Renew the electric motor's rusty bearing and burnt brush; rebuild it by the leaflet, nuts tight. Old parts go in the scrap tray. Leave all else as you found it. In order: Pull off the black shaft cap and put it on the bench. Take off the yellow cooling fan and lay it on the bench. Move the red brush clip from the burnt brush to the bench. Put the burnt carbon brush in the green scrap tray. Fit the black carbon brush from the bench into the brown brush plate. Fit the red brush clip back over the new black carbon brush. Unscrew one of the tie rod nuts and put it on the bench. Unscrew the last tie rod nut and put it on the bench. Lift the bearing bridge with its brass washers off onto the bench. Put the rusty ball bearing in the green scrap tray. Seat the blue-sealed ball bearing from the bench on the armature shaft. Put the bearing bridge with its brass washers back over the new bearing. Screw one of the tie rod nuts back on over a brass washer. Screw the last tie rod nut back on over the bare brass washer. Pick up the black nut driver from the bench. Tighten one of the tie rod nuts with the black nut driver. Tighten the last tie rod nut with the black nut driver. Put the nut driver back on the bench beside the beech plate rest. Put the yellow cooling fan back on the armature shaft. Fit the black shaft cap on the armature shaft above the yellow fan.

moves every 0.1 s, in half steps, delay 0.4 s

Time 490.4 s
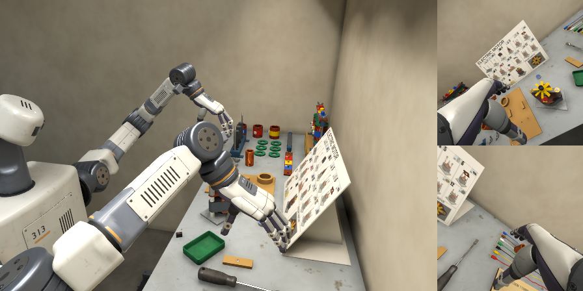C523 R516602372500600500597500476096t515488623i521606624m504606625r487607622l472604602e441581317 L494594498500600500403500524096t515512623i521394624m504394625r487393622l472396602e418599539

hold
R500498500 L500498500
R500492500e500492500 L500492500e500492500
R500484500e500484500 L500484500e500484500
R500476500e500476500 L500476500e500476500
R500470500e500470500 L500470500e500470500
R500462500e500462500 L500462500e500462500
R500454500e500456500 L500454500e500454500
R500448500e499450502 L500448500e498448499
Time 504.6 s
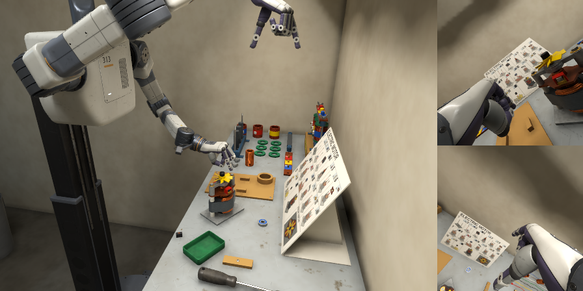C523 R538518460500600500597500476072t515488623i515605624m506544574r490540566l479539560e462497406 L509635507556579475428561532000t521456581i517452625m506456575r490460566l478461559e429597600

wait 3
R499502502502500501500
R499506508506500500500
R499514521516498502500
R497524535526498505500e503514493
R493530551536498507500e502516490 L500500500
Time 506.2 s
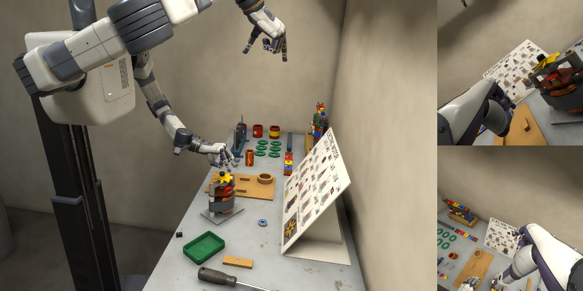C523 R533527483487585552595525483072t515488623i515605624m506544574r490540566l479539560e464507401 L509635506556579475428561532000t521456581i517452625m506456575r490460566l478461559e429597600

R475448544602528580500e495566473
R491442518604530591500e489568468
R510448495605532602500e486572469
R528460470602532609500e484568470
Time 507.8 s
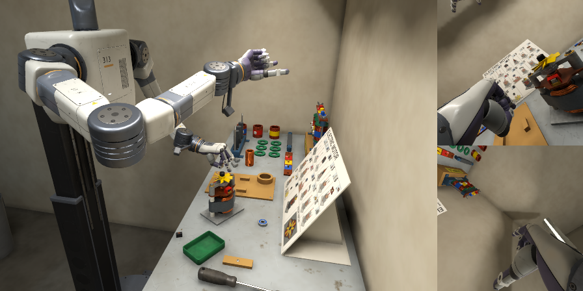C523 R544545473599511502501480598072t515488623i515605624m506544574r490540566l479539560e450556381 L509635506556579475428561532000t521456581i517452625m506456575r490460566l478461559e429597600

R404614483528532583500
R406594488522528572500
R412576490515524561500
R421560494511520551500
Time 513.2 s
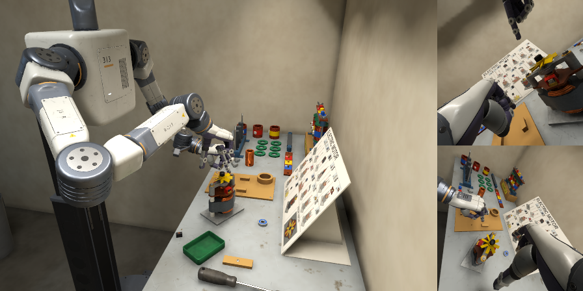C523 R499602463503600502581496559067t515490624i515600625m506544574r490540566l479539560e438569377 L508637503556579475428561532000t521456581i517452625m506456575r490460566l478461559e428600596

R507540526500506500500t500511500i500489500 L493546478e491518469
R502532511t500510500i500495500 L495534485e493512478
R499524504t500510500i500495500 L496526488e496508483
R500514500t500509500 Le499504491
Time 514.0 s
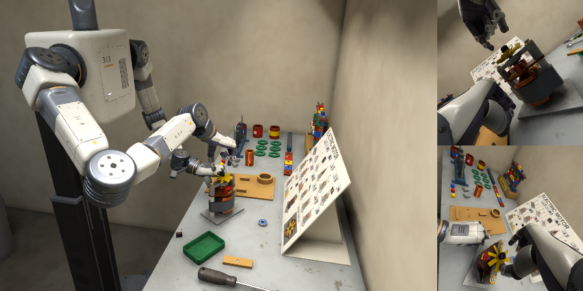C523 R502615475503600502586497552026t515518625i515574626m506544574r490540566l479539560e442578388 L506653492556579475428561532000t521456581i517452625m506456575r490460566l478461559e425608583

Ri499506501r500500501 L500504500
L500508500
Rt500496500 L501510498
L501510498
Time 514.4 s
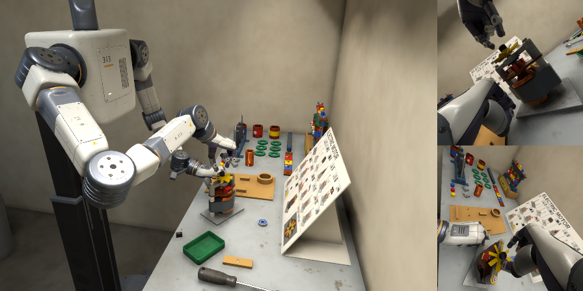C523 R502616475503600502586497552008t516530623i517562624m506543573r490540565l478539559e442578388 L506653492556579475428561532000t521456581i517452625m506456575r490460566l478461559e425608584

L500510500
L500510500
L500508500
L500508500
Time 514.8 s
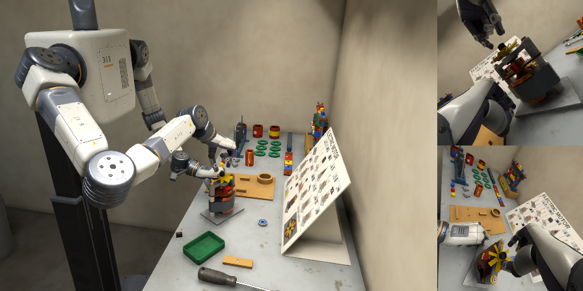C523 R502616475503600502586497552020t515523624i515571625m506544574r490540566l478539559e442578388 L506654492556579475428561532000t521456581i517452625m506456575r490460566l478461559e425608583

L500508500
L500510500
L500508500
L500508500
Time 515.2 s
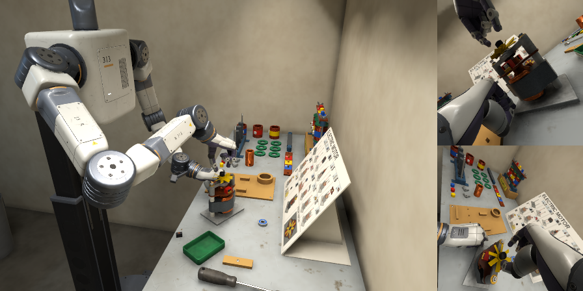C523 R502616475503600502586497552020t515522624i515571625m506544574r490540566l478539559e442578388 L506656492556579475428561532000t521456581i517452625m506456575r490460566l478461559e425609582

L500500500
hold
hold
Li500501499
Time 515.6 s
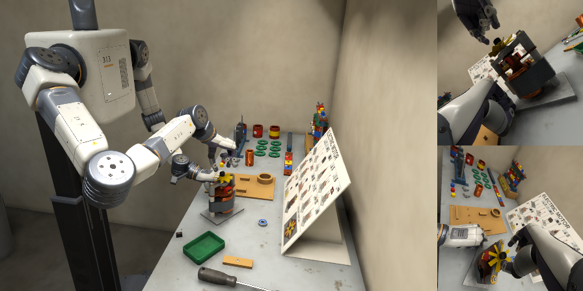C523 R502616475503600502586496552020t515522624i515571625m506544574r490540566l478539559e442578388 L506658492556579475428561532000t521456581i517452625m506456575r490460566l478461559e425609582

hold
Li500502499
hold
L498506499
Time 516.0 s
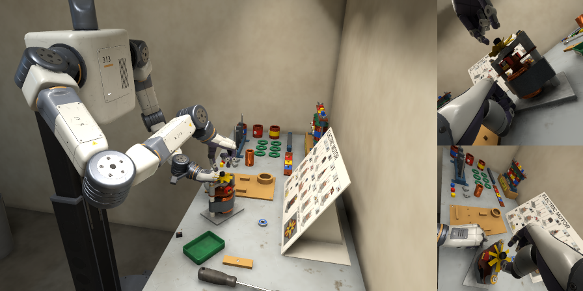C523 R502616475503600502586497552020t515522624i515571625m506544574r490540566l478539559e442578388 L506658492556579475428561532000t521456581i517451625m506456575r490460566l478461559e425609582

L498512499
L498514499i500503499
L500516500500500500500
L503518499
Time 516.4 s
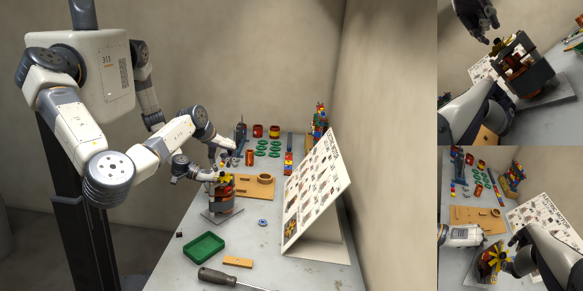C523 R502616475503600502586497552020t515522624i515571625m506544574r490540566l478539559e442578388 L506658491556579475428561532000t521456581i517452624m506456575r490460566l478461559e425609582

L503518499i501505498
Li501506498
hold
hold
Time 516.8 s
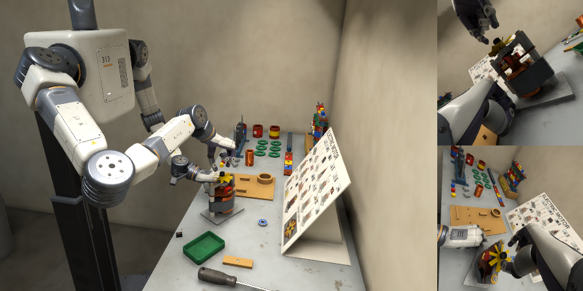C523 R502615475503600502585496552020t515522624i515571625m506544574r490540566l478539559e442578388 L506658491557578475429563532000t521456581i517451625m506456575r490460566l478461559e424609581

R504510500t500504499i500495499r500500499 L502520501i501505498
R504518500t501515497i501485496m500500497r500501498l501501498
R503524499t500507499i500493499m500500499r500500499l501500500
R503524497t501517496i502484496m500500497r500501498l500500498 L503520499i501508497
R505520498t500492502i499509502m500500502r500500501l500500501
R505516498
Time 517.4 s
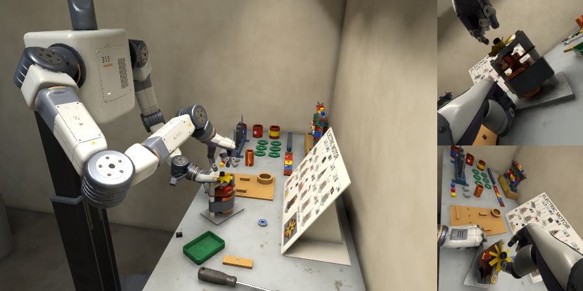C523 R502617475503600502586496552017t515524624i516568625m506544574r490540566l478539559e441579388 L506658491557578475429563531000t521456581i517451625m506456575r490460566l478461559e424609581

Rt499487503i498514503 Li502509496
Rt499494501i499506501l500500501 Li501507497
Rt500499500i500501500 Li502510496
Rt500509500i500494500 Li501509497
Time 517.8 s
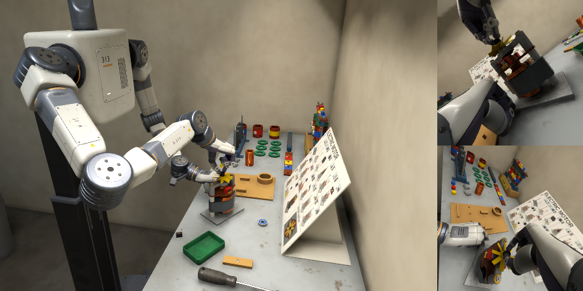C523 R502620475503600502585496552006t516532623i516561624m506543573r490540565l479539558e440580388 L506658491558578475429563531000t521456581i517450625m506456575r490460566l478461559e424609581

Rt500507500 Li502510496
Rt500506500i500495500 Li502511496
R504502500t500505500i501493500
Rt500505500i501494500 Li502511495
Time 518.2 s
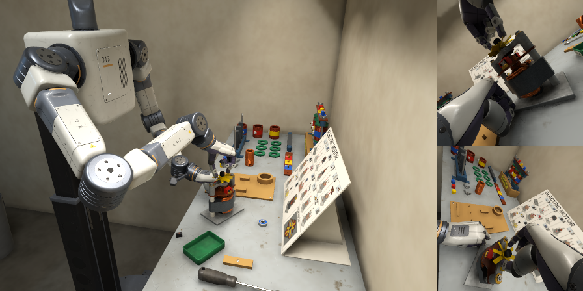C523 R502621475503600502585496552018t515524624i515570625m506544574r490540566l478539559e440581388 L506658491558578475429563531000t521456581i517451625m506456575r490460566l478461559e424609581

Rt500505500i501494500
Rt501507498i501493498
Rt502520492i503480492m500500497r500500498l501500498 Li502510496
Rt504532485i506468484r500500497 Li501509496
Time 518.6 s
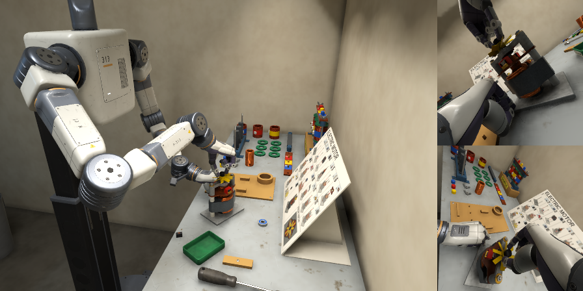C523 R502621475503600502585496552007t515532625i516563626m506544574r490540566l478539560e440581388 L506658491558578475429563531000t521456581i517452624m506456575r490460566l478461559e424609581

Rt504536482i506466481m500500497l501500497 Li501510496
Rt504532485i506469484m500500497r500500497 Li502511495
Rt504534483i506467482m500500497r500500497l501500498 Li502511495
Rm500500497l500500498 Li502512494
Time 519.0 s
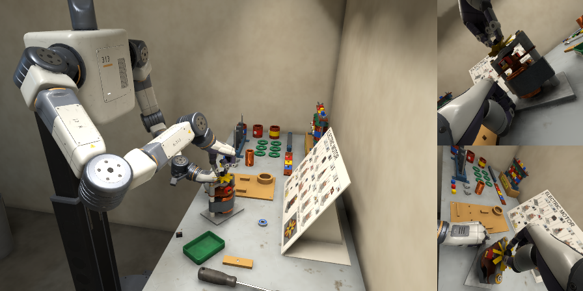C523 R502621475503600502585496552003t515534624i516559625m506544573r490540565l479539559e440581388 L506658491558578475429563531000t521456581i518452625m506456575r490460566l478461559e424609581

Rm500500497r500500497l500500498 Li501514494
Rm500500497l500500498 Li503515494
hold
Rm500500497r500501497l500501498 L498522499i502513494
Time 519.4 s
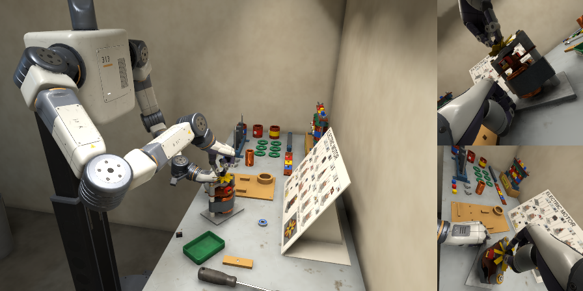C523 R502622475503600502585497552001t515535624i517558625m506544569r490540561l479539556e440581388 L506658491558578474429563531000t521456581i518452625m506456575r490460566l478461559e424609581

hold
hold
R503502499500500500500t505533483m500501498r499501499l500501499 Li503512494
hold
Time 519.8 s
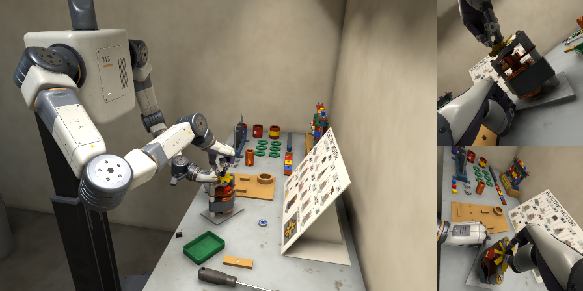C523 R501622475503600502585497552000t515536624i517558625m506544566r490540559l479539553e440581388 L506658491558578475429563531000t521456581i517454624m506456575r490460566l478461559e425609581

Li502510495
Rt507532484r500502499l500501499
R504502500 Li502510495
Li501510496
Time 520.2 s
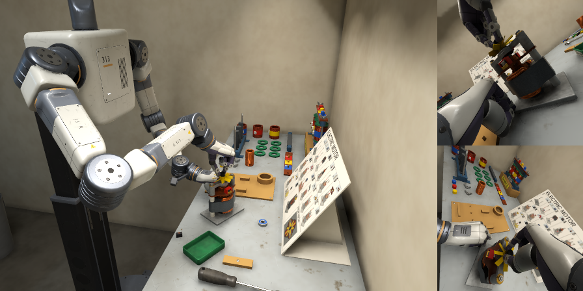C523 R501622475503600502585496552000t514536623i517557625m506545563r490541557l478541552e440581388 L506658491558578475429563531000t521457581i517454624m506456575r490460566l478461559e425609581

Rt502528485i505471483 Li501509496
Rt501525486i505473484 Li502510496
Rt501524486i505474484 Li502513494
Rt501520488i505478487m500500501r500500501l500499501 Li502512495
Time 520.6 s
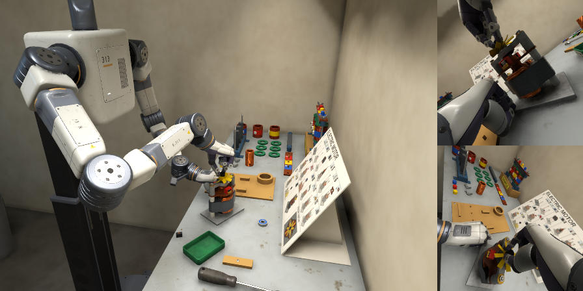C523 R501622476503600502585496552000t518543621i518552623m506545563r490543556l478542551e440581389 L506658491558578474429563531000t521456581i517452624m506456575r490460566l478461559e424609581

Rt499506496i502492496m500501503r500499502l501498503 Li500515493
Rt497488502i499509502m500499508r500498505l501498506 Li497512494
Rt497482503i498515503m500499509r500498508l501498507 L502522501i502515493
Rm500499507r500498507
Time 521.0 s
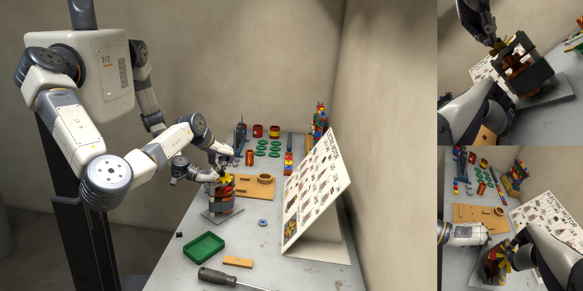C523 R501622476503600502585496552000t518544621i517552623m506545563r490543556l478542551e440581389 L506658492558577475429563531000t521456581i522452625m506456575r490460566l478461559e425609581

Ri498510502m500499504l500500503 Li503514494
R504502500t499498501i499503501m500500502r500500502
Ri500501500 Li503514494
R506500496t500502500r500500501 Li503512494
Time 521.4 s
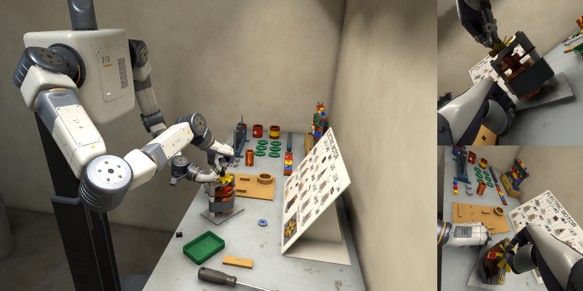C523 R501622475503600502585496552007t516532623i516563626m506544571r490541563l479539557e440581389 L506658491558578474429563531000t521456581i517453624m506456575r490460566l478461559e425609581

R511498493
R512498492t500503500i500494500
Ri500495500 Li503512494
Ri500494500
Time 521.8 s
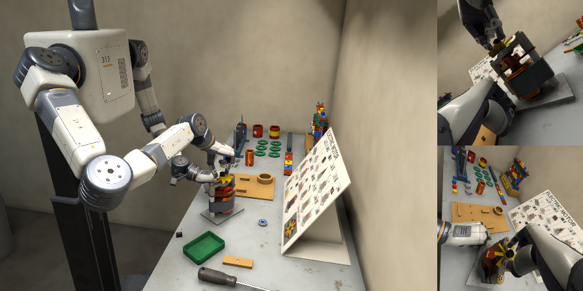C523 R501622475503600502585496552015t515527624i515568627m507544574r490540566l478539559e440581388 L506658491558578474429563531000t521456581i517454624m506456575r490460566l478461559e425609581

Rt500503500i501494500 L498522506i502510495
Rt500503500i501495500 L499522504i502510495
Rt500503500i500498500 Li502512495
Rt500504499i501491497
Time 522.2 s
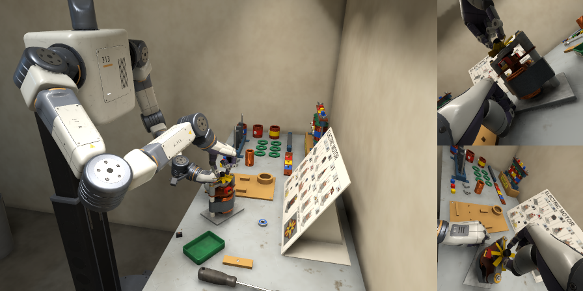C523 R502621474503600502585497552010t515529624i515563626m507544574r490540566l478539559e440580388 L506658491558578474429563531000t521457581i518455624m506456575r490460566l478461559e425609581

Rt502518494i504477491m500500498r500500498l501500498
Rt504530487i507466483m500500497r500500497 Li500510495
Rt504534484i507464479m500500497l501500497 Li500509495
R502500501i505464479m500500497r500500497
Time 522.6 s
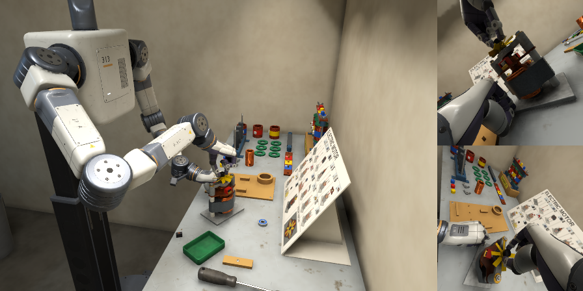C523 R502621474503600502585496552007t515531624i515561627m507544574r490540566l478539559e440580388 L506658491558578475429563531000t521456581i519453624m506456575r490460566l478461559e424609581

Ri507464480m500500497r500500497l501500498
Rt505534484m500500497r500500497l500500498 L500522504i498509496
Rm500500497r500500497l500500498 L502520505i498507497
Li500508496
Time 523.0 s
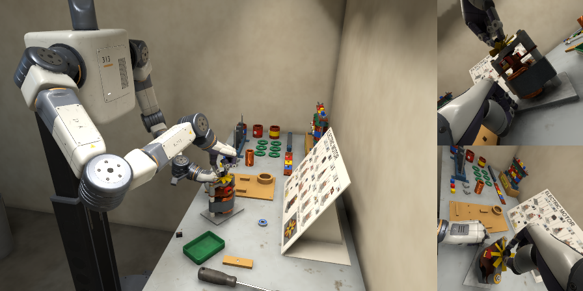C523 R503621474503600502585497552004t515532624i516558626m507544571r490540563l479539557e440581388 L506658491557578474429563531000t521457581i522455624m506456575r490460566l478461559e424609581

Rm500500497r500501497l500501498 L503520508i502510495
hold
Li501509496
Rm500501497r500501499l500501498 Li501510496
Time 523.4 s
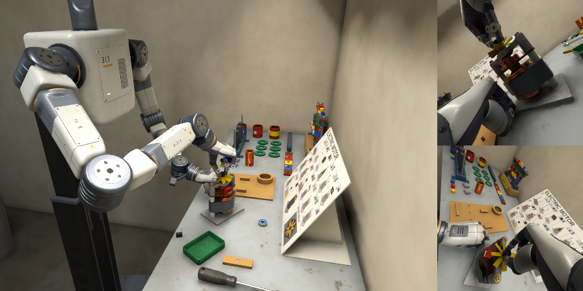C523 R502621474503600502585496552004t514533624i516558626m507544567r490540560l479540554e440581388 L506658490557578474429563531000t521456581i517453624m506456575r490460566l478461559e424609581

hold
Li502510495
Rt506534484r499501499 Li503512494
R503496499
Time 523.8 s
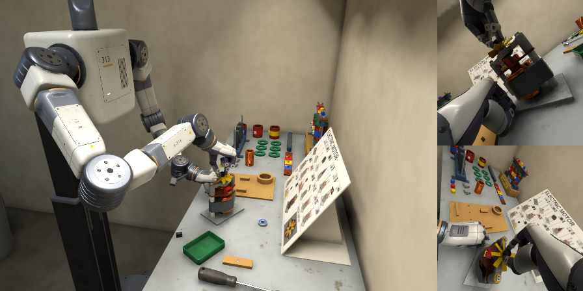C523 R502621474503600502585496552004t514533624i516558626m507544564r490541557l478541552e440581388 L506658490557578474429563531000t521456581i517453624m506456575r490460566l478461559e424609581

R503494499 L502522507i502510496
R502492501
R502488501 Li502510495
R504486501 Li502512494
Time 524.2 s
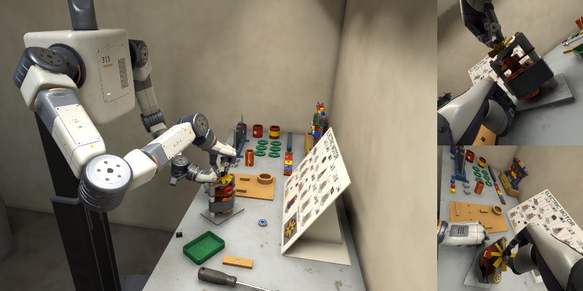C523 R502621474503600502585497552004t515533624i516558626m507545563r490542556l478541551e440581388 L506658490557578474429563531000t521456581i517454624m506456575r490460566l478461559e424609581

R504484500
Li503513494
hold
R504504501
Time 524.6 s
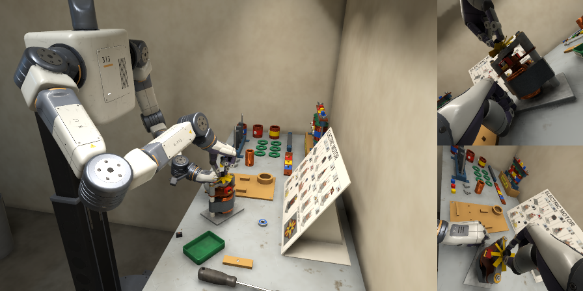C523 R503620474503600502585496552004t515533624i516558626m507545563r490542556l478541551e440580388 L506658491557578474429563531000t521456581i518454624m506456575r490460566l478461559e424609581

Li504514494
hold
Li503512494
hold
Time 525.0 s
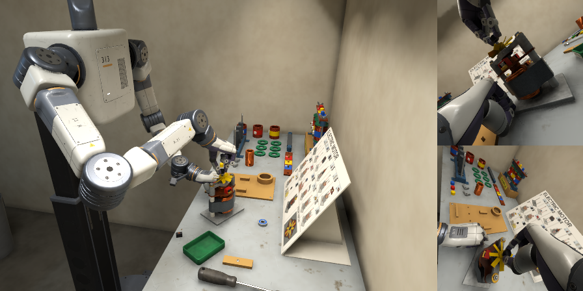C523 R502619474503600502585496552004t515533624i516558626m507545563r490542556l478541551e441580388 L506658490557578474429563531000t521456581i517454624m506456575r490460566l478461559e424609581

R505504504 Li503510495
Li502509495
R506504502
Li502510495
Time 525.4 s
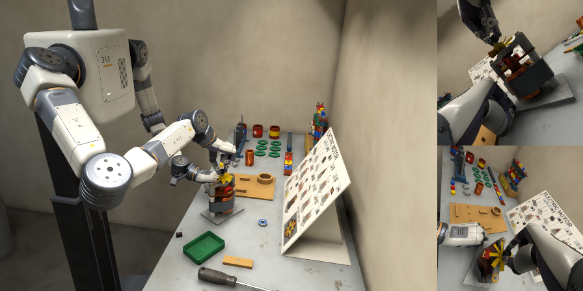C523 R502619474503600502585496552004t515533624i516558626m507545563r490542556l478541551e441580388 L506658490557578474429563531000t521456581i518455623m506456575r490460566l478461559e425609581

Li501509496
hold
Rt506529487i506468484r500501499
R504500501t505526489i505472487
R504496501t505523491i505474489
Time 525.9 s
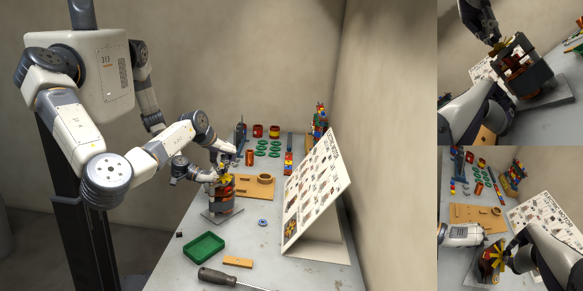C523 R503619474503600502585496552004t515533624i516558626m507545563r490542556l478541551e441580388 L506658491557578474429563531000t521456581i517453624m506456575r490460566l478461559e424609581

R504494500t504521492i504476490
R504494500t503520493i504477491
R504492500t502519493i504478491
R504490501t501518494i503479492
hold
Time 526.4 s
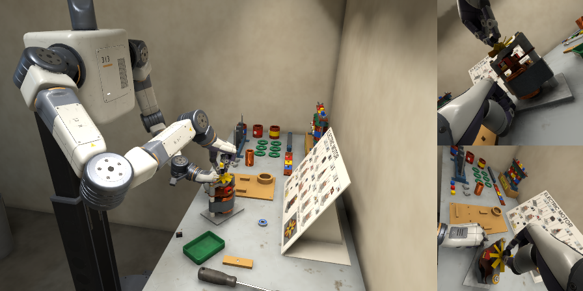C523 R503618474503600502585496552005t516532624i516558626m507545562r490543556l478541551e441580388 L506658491557578474429563531000t521456581i517453624m506456575r490460566l478461559e424609581

Rt502517494i503480492
hold
hold
R507498492i503481493
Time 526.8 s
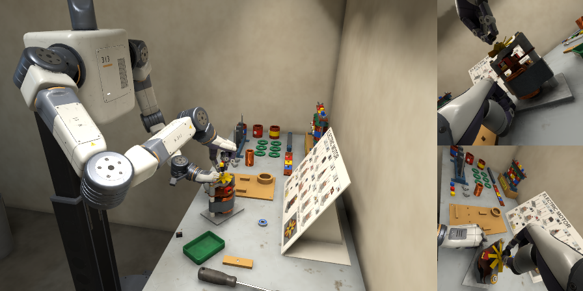C523 R503616474503600502585496552005t516532624i516558626m507545562r490543556l478541551e441579388 L506658491557578474429563531000t521456581i517453624m506456575r490460566l478461559e424609581

R510494478i503482493
R518496458
R525504441t502517495
R528522427
